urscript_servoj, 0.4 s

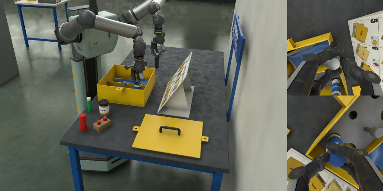R joints 120 5 -120 87 -65 35 -2, 534 -6 153, -7 0 -100, -99 12 7, 25, tips 0 -18 144, 23 -6 141, 0 25 147, -23 13 146. L joints 144 48 -125 125 -76 32 -4, 428 255 238, 1 -1 -100, 96 27 1, 24, tips 0 17 144, 23 6 142, 0 -25 147, -23 8 142. Torso joints 667. Base. Camera 1702 -969 912, -66 57 -49, 65 76 1
servoj([2.0951, 0.0814, -2.0971, 1.5203, -1.1309, 0.6113, -0.0306]) # right
rq_move(204) # right
set_thumb([0.000, -0.018, 0.144]) # right
set_index([0.023, -0.006, 0.141]) # right
set_middle([0.000, 0.025, 0.147]) # right
set_ring([-0.023, 0.013, 0.146]) # right
servoj([2.5180, 0.8405, -2.1902, 2.1864, -1.3347, 0.5499, -0.0779]) # left
rq_move(207) # left
set_thumb([0.000, 0.017, 0.144]) # left
set_index([0.023, 0.006, 0.142]) # left
set_middle([0.000, -0.025, 0.147]) # left
set_ring([-0.023, 0.008, 0.142]) # left
set_torso([0.667])
set_base([0.000, 0.000, 0.0000])

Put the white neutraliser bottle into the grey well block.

servoj([2.1013, 0.0795, -2.1154, 1.5271, -1.1066, 0.6147, -0.0207]) # right
rq_move(234) # right
set_thumb([0.000, 0.001, 0.136]) # right
set_middle([0.000, 0.004, 0.141]) # right
set_ring([-0.023, 0.004, 0.143]) # right
rq_move(237) # left
set_thumb([0.000, 0.004, 0.139]) # left
set_middle([0.000, -0.003, 0.139]) # left
set_base([0.000, 0.000, -0.0002])
